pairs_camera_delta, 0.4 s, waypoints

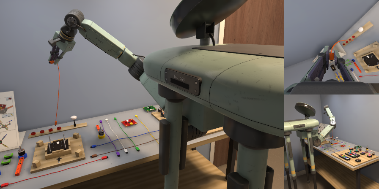R -432 -173 962, -58 61 54, 70 71 -4, 13. Base. Camera 539, -5 -95 -31

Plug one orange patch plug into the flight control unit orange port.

position x=+1 y=-1 z=+0 rotation rx=+0.0 ry=+0.0 rz=+0.1 grip=-2 | base forward=-35 left=-54 turn_left=+0.0
